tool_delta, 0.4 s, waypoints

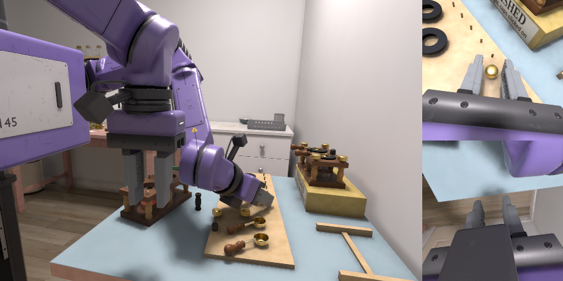R -86 146 314, 0 100 0, 98 0 -18, 31. L 122 235 504, 65 53 55, 64 0 -77, 31. Base. Camera 263, 0 20 98, 100 -2 0

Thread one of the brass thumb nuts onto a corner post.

R500500500 L517500489507458466500 B500500500
